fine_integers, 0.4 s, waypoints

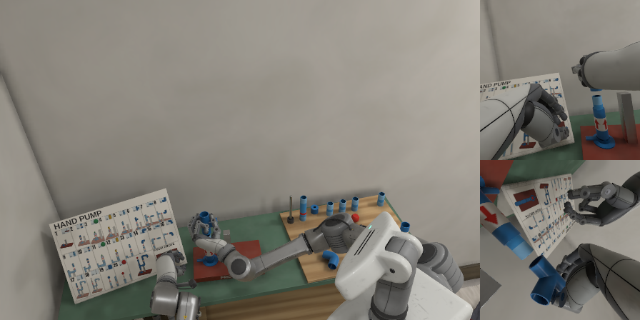R 796 -24 250, 81 -50 30, 52 85 1, 26, tips 15 28 134, 26 70 136, 7 71 135, -11 47 60. L 767 104 139, 37 -58 -72, -86 9 -51, 12, tips 16 -37 134, 26 -64 135, 6 -65 135, -11 -44 71. Base. Camera -209 504 1300, 67 -46 -58, -60 -80 -6
79645,-2401,24961,3534,12304,-4676,2605,1488,2815,13405,2606,6954,13580,737,7126,13529,-1100,4689,6041,76690,10432,13902,17422,-22641,11383,1184,1626,-3662,13410,2552,-6436,13546,640,-6496,13517,-1071,-4369,7099,0,0,0

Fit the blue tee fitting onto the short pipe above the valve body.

79681,-2471,23872,3474,12266,-4602,1155,1588,4715,12906,2406,5956,13280,637,6228,13228,-1099,4654,6043,76660,10369,13935,17419,-22662,11366,1209,1606,-3644,13413,2553,-6454,13552,639,-6514,13525,-1071,-4362,7029,-2,1,5
